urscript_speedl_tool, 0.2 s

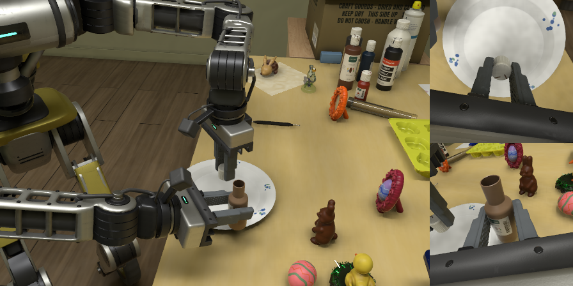R 42 458 453, 88 26 39, 41 0 -91, 32. L 19 467 559, -1 100 0, -47 0 88, 24. Camera 541, 0 59 81, 100 0 0

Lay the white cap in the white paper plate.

speedl(in_tool([0.000, 0.000, 0.000, 0.00, 0.00, 0.00]), a=5) # right
rq_move(204) # right
speedl(in_tool([-0.010, 0.024, 0.158, -0.01, -0.01, 0.42]), a=5) # left
rq_move(222) # left
